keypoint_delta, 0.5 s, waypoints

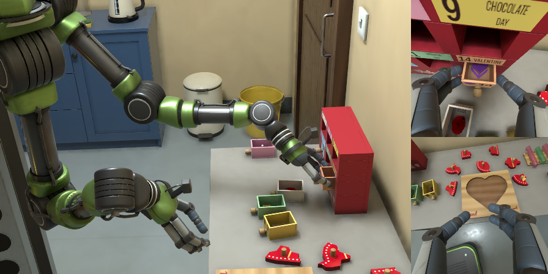R -54 719 839, 64 76 -4, -6 0 -100, 32, tips 0 -25 145, 12 24 146, -12 24 146. L 280 819 1186, 72 70 -1, -1 0 -100, 60, tips 0 38 145, 12 -39 147, -12 -39 146. Base. Camera 920, -3 50 87, 100 6 0

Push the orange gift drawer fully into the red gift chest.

R500500500500500505500500496t500499500i500500500m500500500 L468500499497502509498503488t500493500i500508500m500508500 B500500500
